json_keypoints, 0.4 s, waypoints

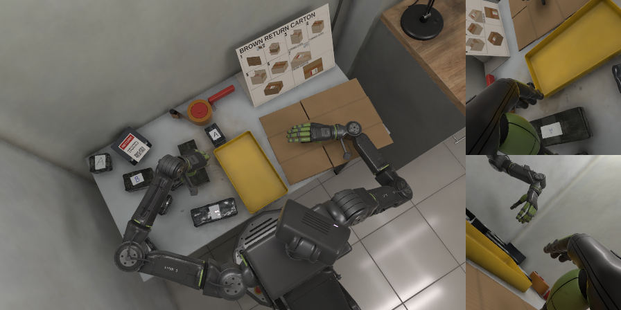R 372 -275 73, 45 70 -55, 13 56 82, 96, tips 15 -12 123, 21 106 124, 4 106 125, -13 107 122, -28 104 102. L 443 149 192, 7 25 -96, -13 96 24, 96, tips 15 9 124, 21 -103 125, 4 -103 125, -12 -103 122, -28 -102 103. Base. Camera 52 121 1482, 27 -9 -96, -51 -86 -6
{"right": {"points": [318.1, -359.1, 139.0, 364.3, -307.5, 25.1, 379.6, -242.4, 120.0], "thumb": [15.0, -12.0, 122.7], "index": [21.1, 105.7, 124.2], "middle": [4.0, 106.3, 125.3], "ring": [-12.5, 106.7, 121.6], "little": [-28.1, 104.4, 102.2]}, "left": {"points": [434.3, 118.2, 308.1, 435.4, 204.3, 206.3, 451.0, 92.8, 178.3], "thumb": [15.3, 8.9, 124.0], "index": [21.1, -102.6, 125.3], "middle": [4.0, -102.8, 125.3], "ring": [-12.5, -103.2, 121.6], "little": [-28.1, -102.4, 103.2]}, "base": [0.0, 0.0, 0.000]}

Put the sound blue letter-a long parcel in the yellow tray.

{"right": {"points": [318.8, -359.0, 137.5, 365.1, -306.8, 24.0, 380.3, -242.2, 119.1], "thumb": [17.0, -12.2, 122.3]}, "left": {"points": [520.9, 141.1, 203.0, 529.4, 200.3, 83.9, 511.1, 85.8, 82.2], "thumb": [15.2, 9.5, 123.5], "index": [21.0, -102.0, 125.1], "middle": [4.0, -103.0, 125.3], "ring": [-12.5, -103.8, 121.6]}, "base": [0.1, 0.2, 0.000]}
